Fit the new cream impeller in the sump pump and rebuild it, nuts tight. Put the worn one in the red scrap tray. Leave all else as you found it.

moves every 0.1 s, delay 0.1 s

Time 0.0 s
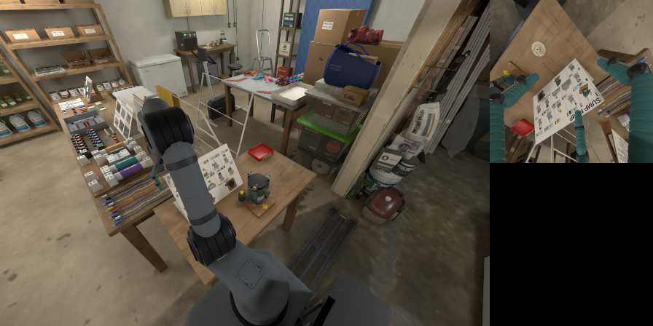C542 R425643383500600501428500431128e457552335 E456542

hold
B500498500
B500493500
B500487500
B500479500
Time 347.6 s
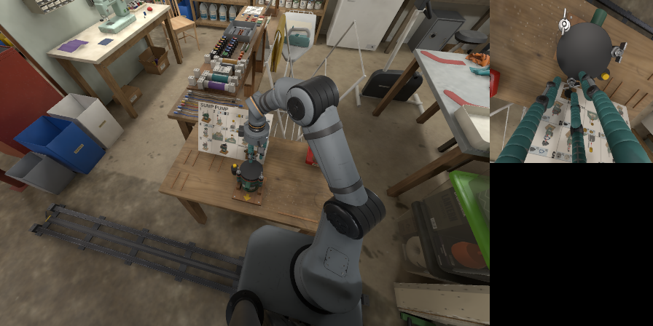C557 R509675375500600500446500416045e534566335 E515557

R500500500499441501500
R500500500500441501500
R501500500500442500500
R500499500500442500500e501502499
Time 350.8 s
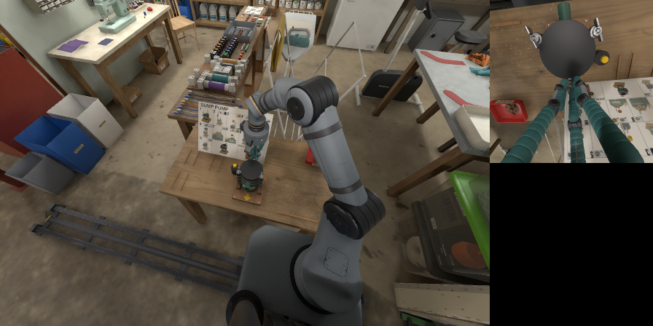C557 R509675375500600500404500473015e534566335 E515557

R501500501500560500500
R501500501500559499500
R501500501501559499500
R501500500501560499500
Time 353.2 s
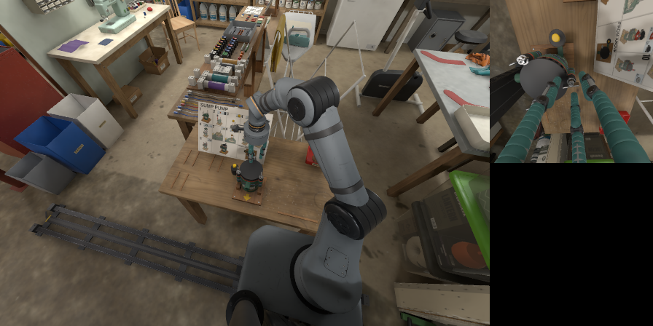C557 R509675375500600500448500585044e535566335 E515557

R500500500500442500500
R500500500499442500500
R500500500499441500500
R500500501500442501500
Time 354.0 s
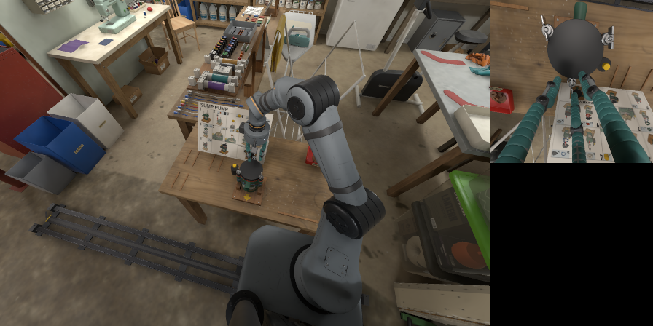C557 R509675375500600501425500434044e534566335 E515557

R500500500499442500500e502505500
R500500500500441500500
R500500499500442500500
R500500499500441500500
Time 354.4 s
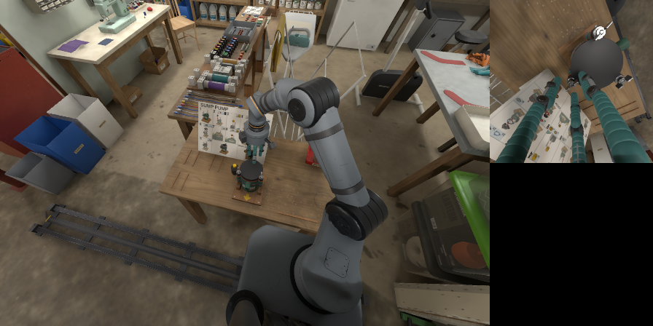C557 R509675375500600500502500400044e535567335 E515557

R499500501500442500500
R500500501499442500500
R500500500499441500500
R499500500500446501460
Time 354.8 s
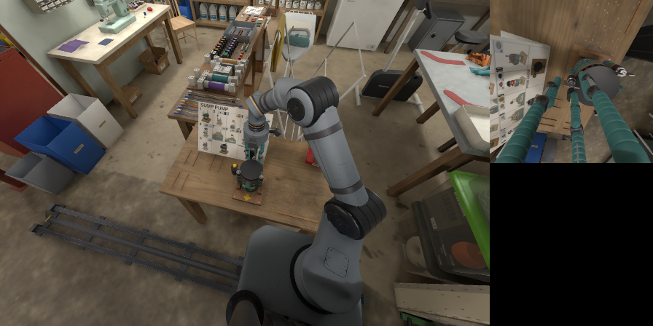C557 R509675375500600500578500437044e535566335 E515557

R499500500500466501460
R500500500500488500460
R500500500500498500460
R500500500
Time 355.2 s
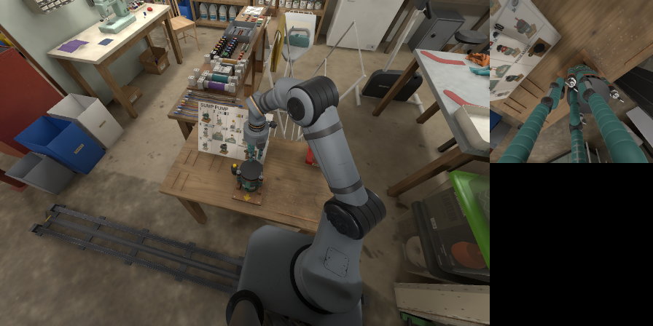C557 R509675375500600500597500474029e534566335 E515557

hold
hold
hold
hold
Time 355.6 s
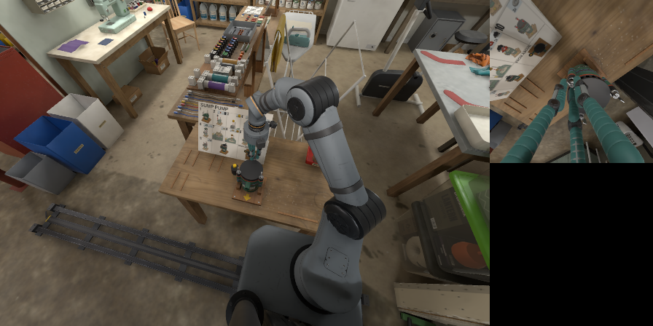C557 R509675375500600500597500474016e535566335 E515557

hold
hold
hold
R500500500500525500500
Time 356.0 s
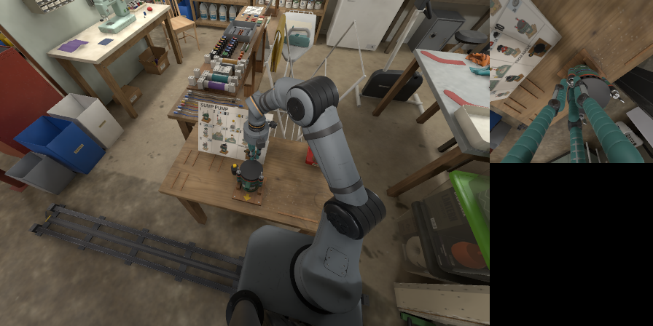C557 R509675375500600500597500474015e534566335 E515557

R501500500500549500500
R501500500500558500500
R500500500500559499500
R500500500500559499500
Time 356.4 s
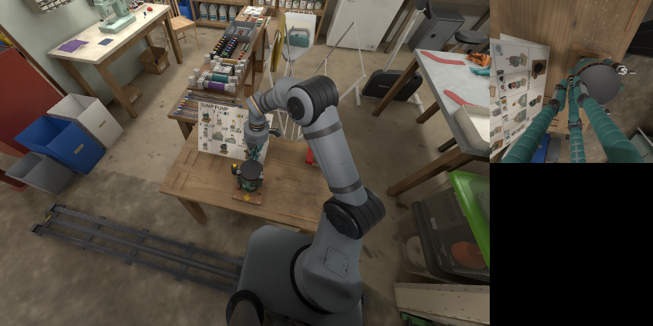C557 R509675375500600500559500419015e534566335 E515557

R500500500501559499500e501502498
R500500500501559499500
R500500500501559500500
R500500500500559500500
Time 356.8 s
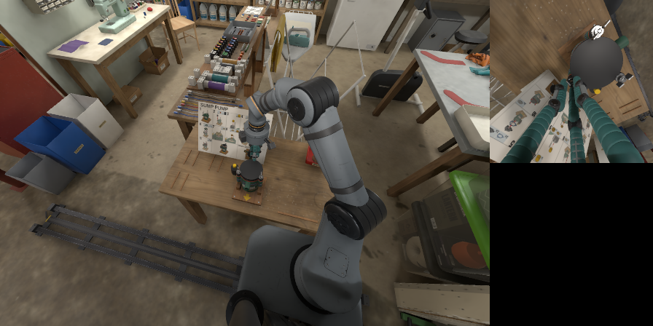C557 R509675375500600500476500403015e535567335 E515557

R500500501500559499500
R500500501500560499500
R500500501500559499500
R500500501500558499500
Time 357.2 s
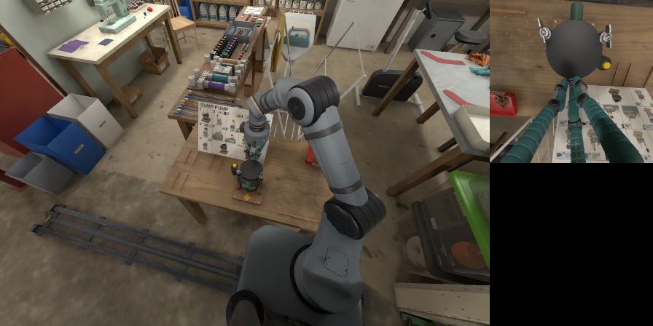C557 R509675375500600500410499457015e535566335 E515557

R500500501500559499500
R500500501500560499500e501502499
R500500501500559499500
R501500501500560499500
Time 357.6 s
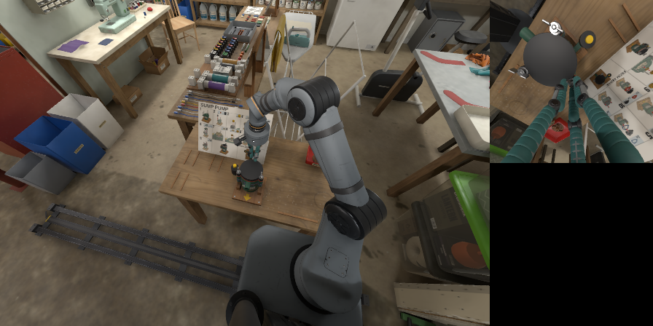C557 R509675374499600500409499541015e535566335 E515557

R501500501500559499500
R501500501500559499500
R501500501500559499500
R501500501500559499500
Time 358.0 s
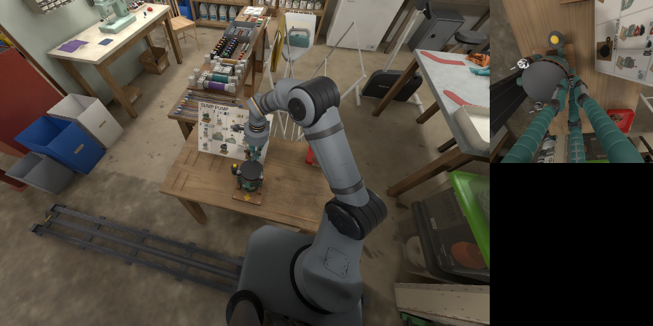C557 R509675374499600500474499597015e535566335 E515557

R501500501499558499500
R501500501499559499500
R501500501499556499530e501504500
R501500500499535499500
